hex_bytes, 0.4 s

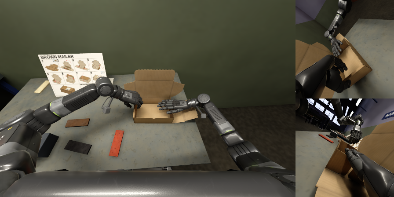R 151 606 318, -49 87 -10, -87 -48 8, 29, tips 54 104 74, 27 143 97, 4 153 102, -17 145 97, -40 124 84. L -83 511 320, 2 98 18, -100 2 2, 31, tips 15 -24 124, 21 -69 125, 4 -71 125, -12 -69 122, -27 -72 110. Base. Head 0 52. Camera 617, 0 80 60, 100 0 0

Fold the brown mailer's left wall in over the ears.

800800800800800800B497E08157F38008008008008008008008008008027F580D7FE7B37F47F5845770B1C800800800800800800800800800800800800800800800800800800800800
